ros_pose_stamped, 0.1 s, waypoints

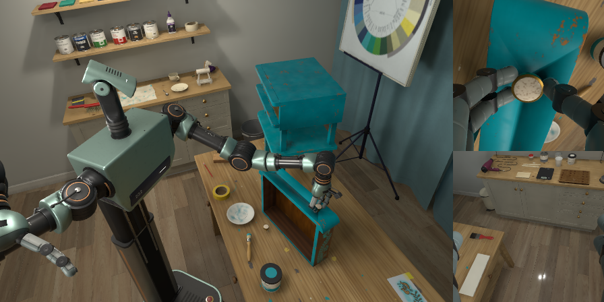R 365 -518 861, 77 -39 -50, -47 -88 -4, 126, tips 0 -75 146, 12 74 147, -12 74 147. L 669 322 331, 0 0 -100, -37 -93 0, 23, tips 0 21 145, 12 -18 146, -12 -19 146. Camera 809 -561 1324, -41 67 -62, 88 47 -9
right_pose: {position: {x: 0.3649, y: -0.5183, z: 0.8609}, orientation: {x: 0.838, y: -0.220, z: 0.489, w: 0.104}}
right_gripper: {position: 0.1261}
right_thumb: {thumb_x: 0.0000, thumb_y: -0.0749, thumb_z: 0.1456}
right_index: {index_x: 0.0115, index_y: 0.0737, index_z: 0.1467}
right_middle: {middle_x: -0.0115, middle_y: 0.0737, middle_z: 0.1467}
left_pose: {position: {x: 0.6694, y: 0.3221, z: 0.3311}, orientation: {x: 0.982, y: -0.188, z: 0.000, w: 0.002}}
left_gripper: {position: 0.0228}
left_thumb: {thumb_x: 0.0000, thumb_y: 0.0211, thumb_z: 0.1453}
left_index: {index_x: 0.0115, index_y: -0.0181, index_z: 0.1456}
left_middle: {middle_x: -0.0115, middle_y: -0.0195, middle_z: 0.1463}

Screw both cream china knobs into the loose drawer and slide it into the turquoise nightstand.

right_pose: {position: {x: 0.3649, y: -0.5172, z: 0.8607}, orientation: {x: 0.837, y: -0.219, z: 0.490, w: 0.104}}
right_index: {index_x: 0.0115, index_y: 0.0736, index_z: 0.1468}
right_middle: {middle_x: -0.0115, middle_y: 0.0736, middle_z: 0.1468}
left_pose: {position: {x: 0.6684, y: 0.3242, z: 0.3308}, orientation: {x: 0.908, y: -0.420, z: -0.001, w: 0.001}}
left_gripper: {position: 0.0083}
left_thumb: {thumb_x: 0.0000, thumb_y: 0.0115, thumb_z: 0.1415}
left_index: {index_x: 0.0115, index_y: -0.0132, index_z: 0.1446}
left_middle: {middle_x: -0.0115, middle_y: -0.0120, middle_z: 0.1442}
